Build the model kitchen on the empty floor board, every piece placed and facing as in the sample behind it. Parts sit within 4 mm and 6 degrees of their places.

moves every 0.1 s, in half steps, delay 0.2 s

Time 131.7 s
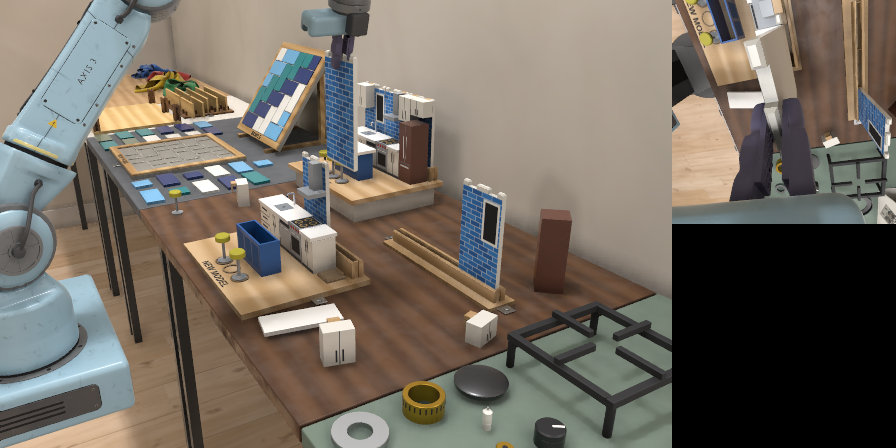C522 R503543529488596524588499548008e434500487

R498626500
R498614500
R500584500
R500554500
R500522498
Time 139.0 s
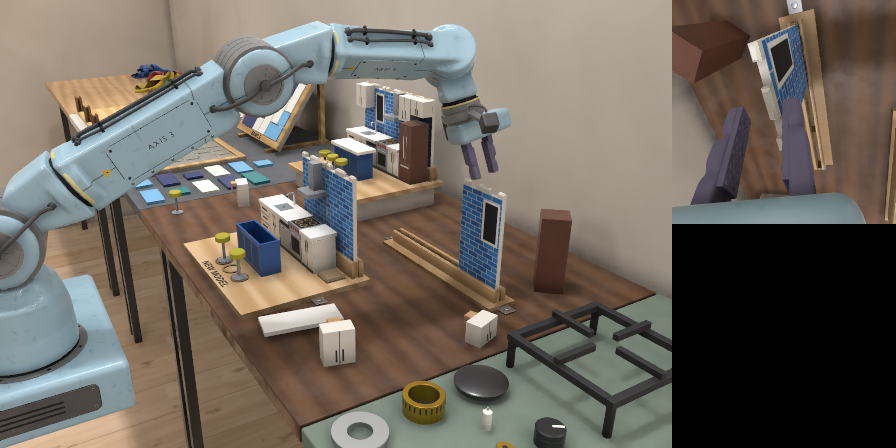C522 R560580501528595485413518454026e471532476

R513552505
R512528501
R508510502
R503498503
hold
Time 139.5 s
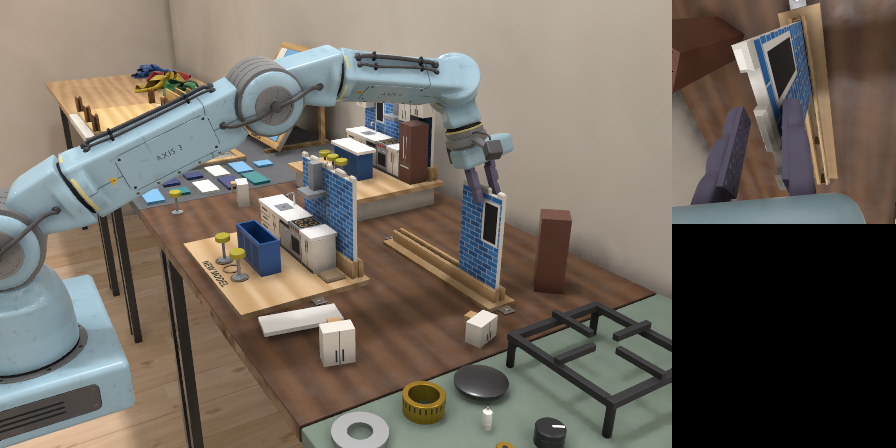C522 R563591503528595485414518453026e474540478

hold
R500500500500500500480
hold
hold
hold
hold
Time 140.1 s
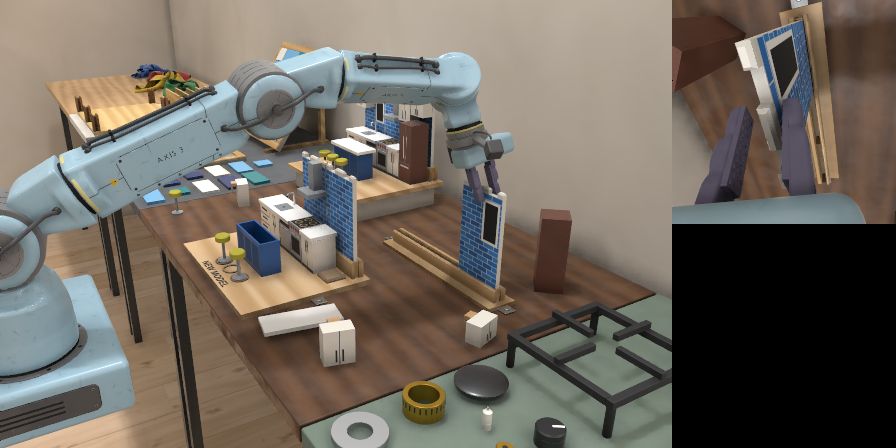C522 R563591503527595485413517453014e474541478

hold
hold
hold
R506490501
R504480501
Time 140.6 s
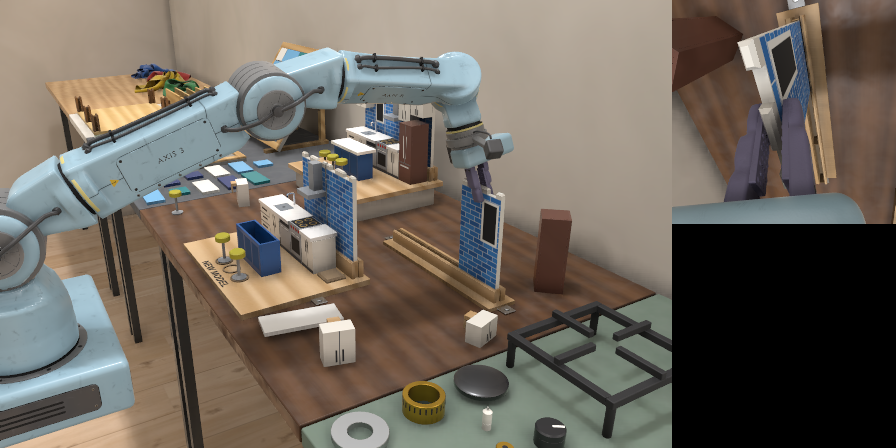C522 R562591503526595484413516453010e474542478

R495476497500500502500
R484476492497500505500
R482474489
R484468492
R486470497
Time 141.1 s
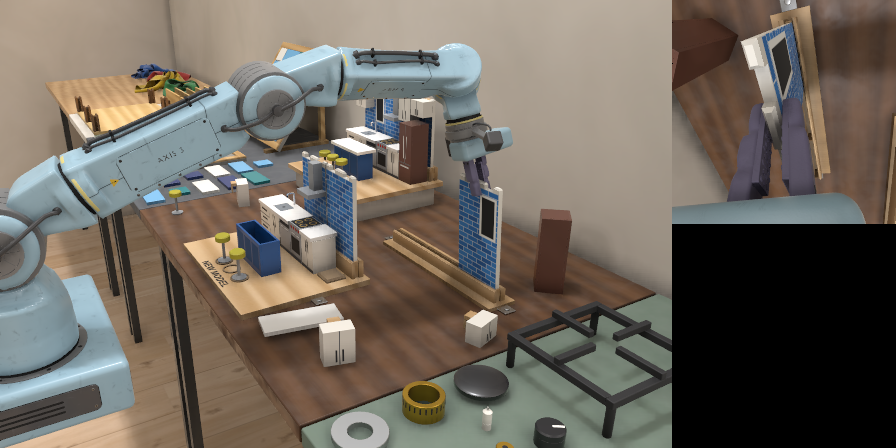C522 R560588502523596482413512453008e474541479

R486478505
R473486526
R454492550500500502500
R432494574499500504500
R418494587499500504500
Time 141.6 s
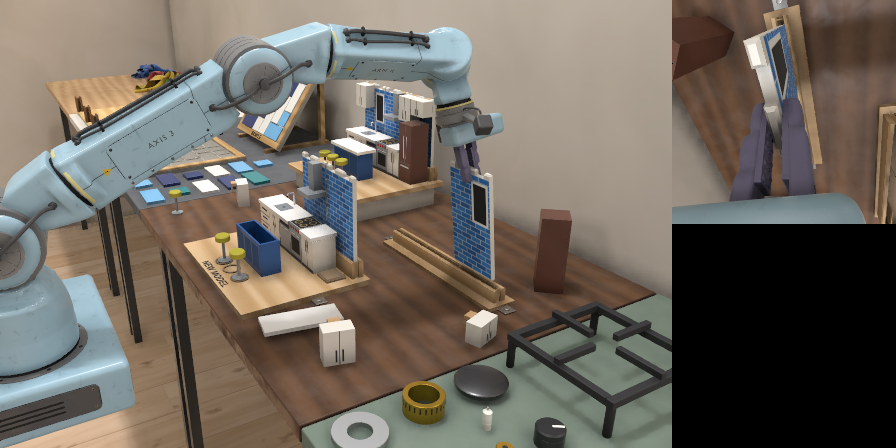C522 R555581503523596482413512453008e469531478

R413492592497500503500
R413494593497500503500
R410496595499500504500
R411492593499500504500
R413492593497500503500
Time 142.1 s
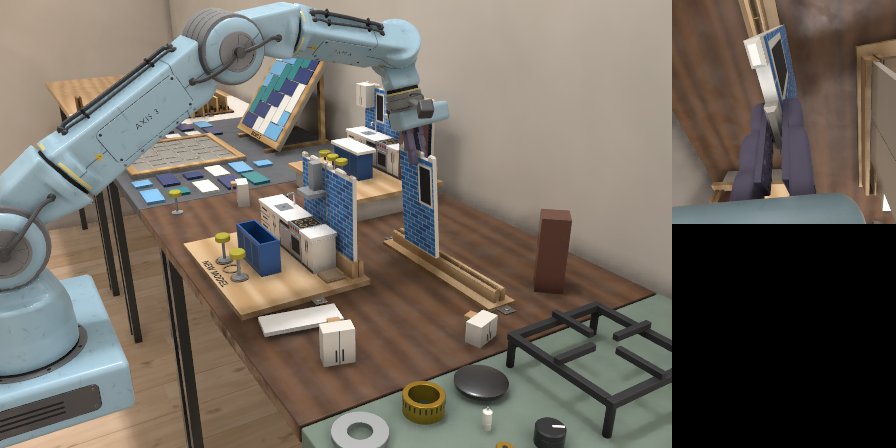C522 R534580526520596481413509452008e458523489

R412494595497500503500
R413494592499500504500
R411494593499500504500
R412494595499500506500
R410496595497500505500
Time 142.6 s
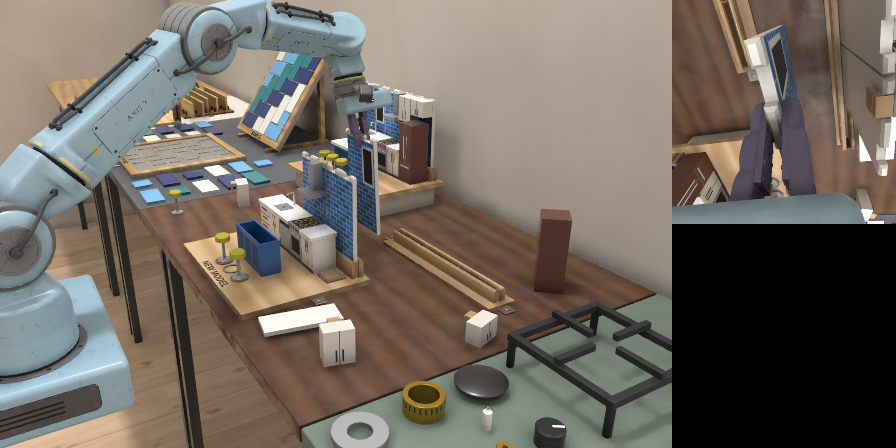C522 R510578552517596479412505452008e446522503

R413494592
R414494588499500504500
R429496562
R445498529500500502500
R466496489
